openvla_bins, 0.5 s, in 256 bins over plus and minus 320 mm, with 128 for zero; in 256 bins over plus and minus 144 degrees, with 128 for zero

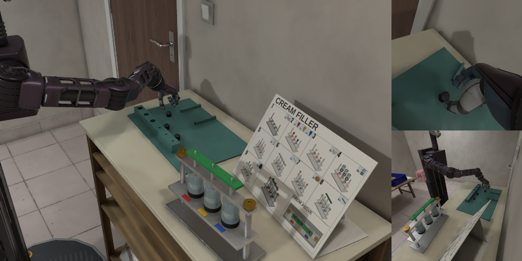R -112 -102 1715, 0 86 52, 83 -29 47, 33, tips 13 17 104, 20 62 105, 5 62 105, -8 34 55, -18 33 50. Base. Camera 862, -1 -85 -52

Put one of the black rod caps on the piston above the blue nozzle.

128 130 130 128 128 128 103 128 128 128 128 128 128 128 128 128 128 128 128 128 128 128 128 128 128
